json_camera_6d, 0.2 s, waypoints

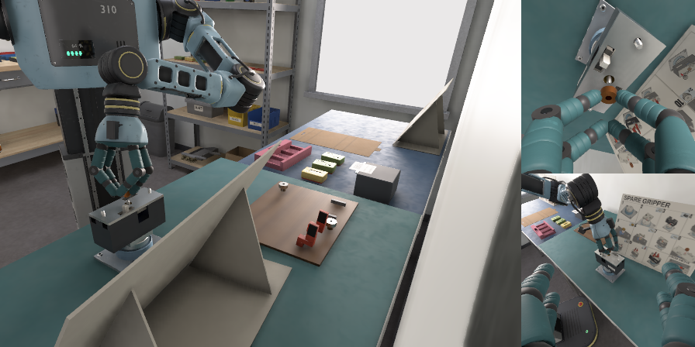R -517 -136 497, 83 37 41, 21 47 -86, 112, tips 19 -66 131, 19 66 131, -19 66 131, -19 -66 131. L -256 29 633, -4 100 8, 100 4 0, 13, tips 19 15 130, 19 -14 131, -19 -6 128, -19 6 128. Base. Camera 460, 4 -91 -42
{"right": {"position": [-0.517, -0.136, 0.497], "rotation": [0.513, -0.798, -0.317, 0.208, 0.474, -0.855], "gripper": 0.112, "thumb": [0.019, -0.066, 0.131], "index": [0.019, 0.066, 0.131], "middle": [-0.019, 0.066, 0.131], "ring": [-0.019, -0.066, 0.131]}, "left": {"position": [-0.256, 0.029, 0.633], "rotation": [0.004, -0.083, 0.997, 0.999, 0.044, 0.000], "gripper": 0.013, "thumb": [0.019, 0.015, 0.130], "index": [0.019, -0.014, 0.131], "middle": [-0.019, -0.006, 0.128], "ring": [-0.019, 0.006, 0.128]}, "base": [0.000, 0.000, 0.000]}

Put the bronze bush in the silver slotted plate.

{"right": {"position": [-0.516, -0.136, 0.497], "rotation": [0.513, -0.797, -0.318, 0.208, 0.475, -0.855], "gripper": 0.112, "thumb": [0.019, -0.066, 0.131], "index": [0.019, 0.066, 0.131], "middle": [-0.019, 0.066, 0.131], "ring": [-0.019, -0.066, 0.131]}, "left": {"position": [-0.256, 0.033, 0.637], "rotation": [-0.003, -0.085, 0.996, 0.998, 0.061, 0.008], "gripper": 0.000, "thumb": [0.019, 0.005, 0.126], "index": [0.019, 0.001, 0.124], "middle": [-0.019, 0.000, 0.124], "ring": [-0.019, -0.001, 0.125]}, "base": [0.000, 0.000, 0.000]}
